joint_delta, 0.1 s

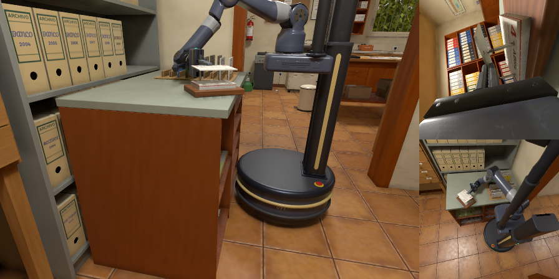R joints -33 84 54 76 99 -49, 363 455 879, -76 65 -5, 4 -4 -100, 3. Torso joints 533. Base. Camera 74 1410 968, 26 -89 -38, -96 -29 1

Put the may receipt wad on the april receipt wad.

R502505495499502500497 B500500500
